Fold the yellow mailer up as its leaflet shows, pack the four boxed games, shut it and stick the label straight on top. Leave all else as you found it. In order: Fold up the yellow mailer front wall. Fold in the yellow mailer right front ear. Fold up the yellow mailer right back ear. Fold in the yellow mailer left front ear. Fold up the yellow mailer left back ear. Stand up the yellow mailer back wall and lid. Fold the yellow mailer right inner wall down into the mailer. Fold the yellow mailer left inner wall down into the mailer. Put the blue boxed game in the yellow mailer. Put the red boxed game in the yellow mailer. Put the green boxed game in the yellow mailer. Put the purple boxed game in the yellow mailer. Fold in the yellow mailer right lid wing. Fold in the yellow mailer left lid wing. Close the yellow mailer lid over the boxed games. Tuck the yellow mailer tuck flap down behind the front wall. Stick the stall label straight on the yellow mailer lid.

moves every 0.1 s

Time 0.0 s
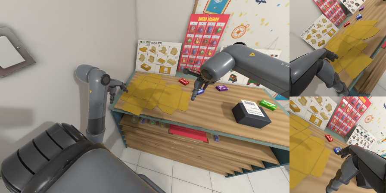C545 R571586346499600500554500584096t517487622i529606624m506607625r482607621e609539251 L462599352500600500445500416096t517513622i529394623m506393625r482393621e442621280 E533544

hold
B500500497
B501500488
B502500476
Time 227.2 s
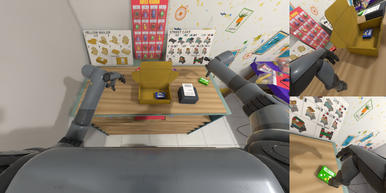C558 R630636392500600500560500580071t517503624i528590625m506591624r484590621e607575282 L455631353501600500443501418073t517498623i528409625m506409625r483408621e422613254 E500558

hold
hold
hold
hold
hold
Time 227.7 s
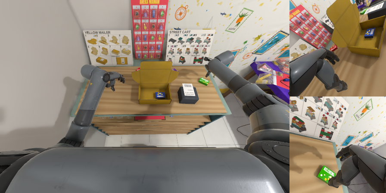C558 R629636392500600500560500580071t517503624i528590625m506591624r484590621e607575282 L455631353500600500444500417073t517498623i528409625m506409625r483408621e422613253 E500558

R499499499
hold
hold
hold
R500500498 L500500498 B501500500
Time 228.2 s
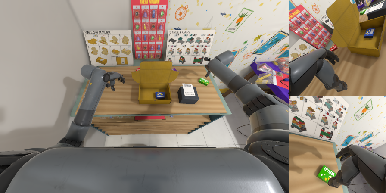C558 R629636392500600500560500580071t517503624i528590625m506591624r484590621e607575282 L455631353500600500444500417073t517498623i528409625m506409625r483408621e422613253 E500558

R500500496 L500500496 B503500500
R500500493 L500500493 B506500500
R501500490 L500501491 B510500500
R501500489e511496488 L500501489 B512500500
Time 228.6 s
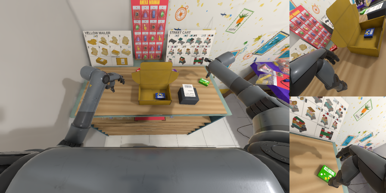C558 R629635389500600500560500580071t517503624i528590625m506591624r484590621e610575279 L455631351500600501444501417073t517498623i528409625m506409625r483408621e422614251 E500558

R500501488 L500500488 B513500500
R500501487 L500501487 B513500500
R500500487 L500500487 B513500500
R500499489 L499500489 B511500500
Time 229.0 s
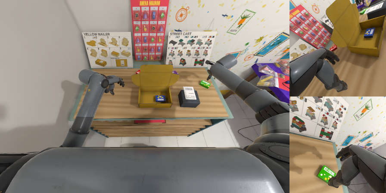C558 R629636383500600500560500580071t517503624i528590625m506591624r484590621e614574273 L455632345500600500444500417073t517498623i528409625m506409625r483408621e422615245 E500558

R500500492 L499500492 B509500500
R499500495 L500500495 B505500499
R500499498 L500499497
R501499498
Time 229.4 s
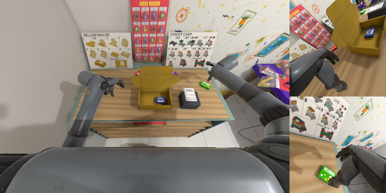C558 R629636381500600500560500580071t517503624i528590625m506591624r484590621e616574270 L455632342500600500444500417073t517498623i528409625m506409625r483408621e421615243 E500558

hold
L500500500
hold
R499500501
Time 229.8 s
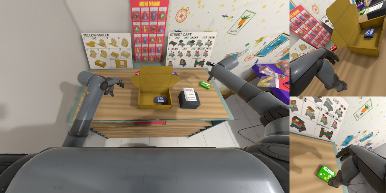C558 R629636381500600500560500580071t517503624i528590625m506591624r484590621e616574271 L455631342500600500444500417073t517498623i528409625m506409625r483408621e421615243 E500558

R499500501
hold
hold
hold
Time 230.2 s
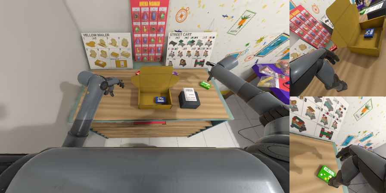C558 R629636381500600500560500580071t517503624i528590625m506591624r484590621e616574271 L455631342500600500444500417073t517498623i528409625m506409625r483408621e421615243 E500558

hold
hold
R500499500e501502499 L500499500e499504502
Re502505499 Le499508504
Re503507499 Le499511505
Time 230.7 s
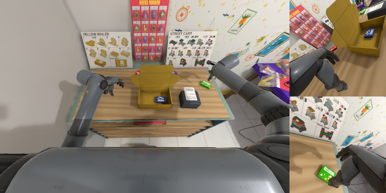C558 R629633381500600500560500580071t517503624i528590625m506591624r484590621e616573271 L455629342500600500444500417073t517498623i528409625m506409625r483408621e421614244 E500558

R500499500e503507499 Le499512506
Re504509499 Le499514507
Re504510499 L500499499e499516508
Re504511499 Le498517510
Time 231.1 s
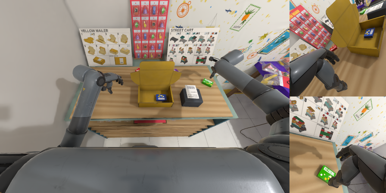C558 R629626381500600500560500580071t517503624i528590625m506591624r484590621e617569270 L455622342500600500444500417073t517498623i528409625m506409625r483408621e421613247 E500558

Re504512499 Le498518511
Re504512499 Le499518512
Re503512500 Le499518512
Re503513500 Le499517512
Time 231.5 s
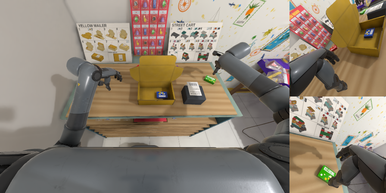C558 R629617381500600500560500580071t517503624i528590625m506591624r484590621e619566270 L455612342500600500444501417073t517498623i528409625m506409625r483408621e420612252 E500558

Re502513500 Le499517512
Re502512500 L500500499e499516512
Re502511501 Le499515511
R500500500e502509501 Le500512510
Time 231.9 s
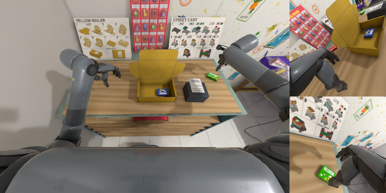C558 R629609381500600500560500580071t517503624i528590625m506591624r484590621e620564270 L455605342500600500444500417073t517498623i528409625m506409625r483408621e420611257 E500558

Re501508501 Le500510509
R500501500e501507501 L500501500e500508507
Re501505500 Le500506505
hold
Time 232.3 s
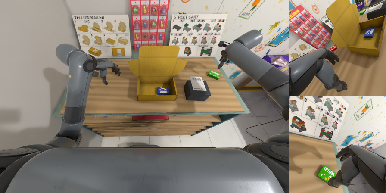C558 R629605381500600500560500580071t517503624i528590625m506591624r484590621e621561270 L455600342500600500444500417073t517498623i528409625m506409625r483408621e420610260 E500558

hold
hold
hold
L509502516t500499500i500501500m500501500r500501500
L519503533500501500500
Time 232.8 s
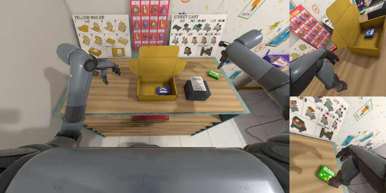C558 R629604381500600500560500580071t517503624i528590625m506591624r484590621e621562271 L456601345500600500444500417073t517498623i528409625m506409625r483409621e420610263 E500558

L526504546500502500500
L531505553500503500500
L533504557500503500500
L534504557501503500500
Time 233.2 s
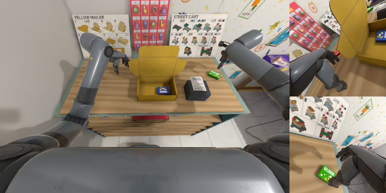C558 R629605381500600500560500580071t517503624i528590625m506591624r484590621e621562270 L468603367500600499441499419071t517497623i528410625m506410625r483409621e426602280 E500558

L534504558
L534504558501502500500
L533504558501503500500
L532504556
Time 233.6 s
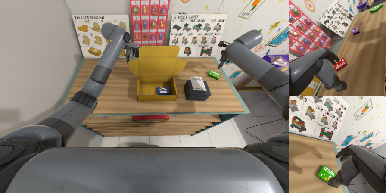C558 R629605381500600500560500580071t517503624i528590625m506591624r484590621e621562270 L483605392499600498438498422071t517497623i528410625m506410625r483409621e438587297 E500558

L530504548502502499500
L524502538502502499500e526457523
L513501522
hold
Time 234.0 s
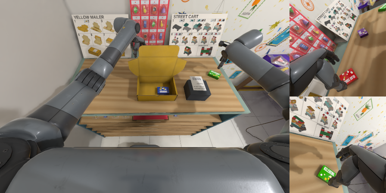C558 R629605381500600500560500580071t517503624i528590625m506591624r484590621e620562270 L492605408500600499436499423071t517497623i528410625m506410625r483409621e449569307 E500558

hold
hold
hold
hold
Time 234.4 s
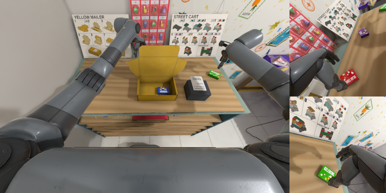C558 R629604381500600500560500580071t517503624i528590625m506591624r484590621e621562270 L492606409500600500436500423071t517497623i528410625m506410625r483409621e450570308 E500558

hold
R500500500
R500500500
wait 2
R502518499t500501500i500499500m500499500r500499500 L500517501t500499500i500501500m500501500r500501500
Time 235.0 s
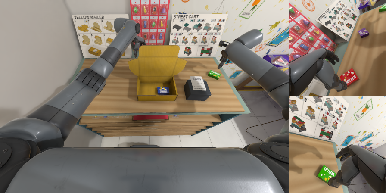C558 R629605382500600500560500580071t517503624i528590625m506591624r484590621e620562270 L492606409500600500436500423071t517497623i528410625m506410625r483409621e449570307 E500558

R503535498 L500534501500501500500
R503543499 L501541501
R502541500 L501539501
R501536500 L500534500
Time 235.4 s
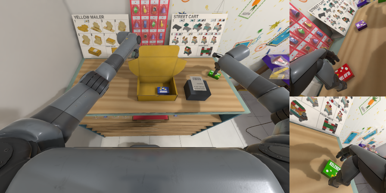C558 R631623381500600500560500580069t517504624i527590625m506590624r484590621e618568270 L492624409500600500435500424070t517496623i527411625m506410625r484410621e452572306 E500558

R500528499 L500527499
R500516499 L499515500
R499505499500499500500 L500505500
hold
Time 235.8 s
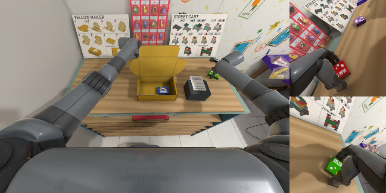C558 R631628381500600500560500580069t517504624i527590625m506590624r484590621e617571270 L492629409500600500435500424070t517496623i527411625m506410625r484410621e455572306 E500558

R500501500t500502500i500497500m500497500r500498500 Lt500496500i500503500m500503500r500503500
Rt500508500i499491500m500491500r501492500 Lt500491500i499508500m500508500r501508500
Rt500511500i499488500m500488500r501489500 Lt500487500i499512500m500512500r501512500
Rt500511500i499488500m500488500r501489500 Lt500488500i499512500m500512500r501512500
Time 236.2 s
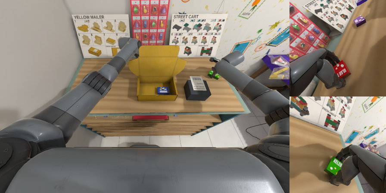C558 R631628381500600500559500580053t517511624i527581625m506580624r484581621e617571270 L493629409500600500435500424050t517487623i527420625m506420625r484420621e455572306 E500558

Rt500511500i499488500m500488500r501488500 Lt500489500i499512500m500512500r501512500
Rt500510500i499489500m500490500r501493500 L500500500t500501500i500501500m500501500r500505500
Rt500501500i500500499m500501500r500499500 Lt500496499i500500499r500501500
Rt500506499i500500499m500502499r500499499 Lt501490499i500502499r500501499
Rt501511498i500498499m500501499r500498499 Lt501488499m500501499
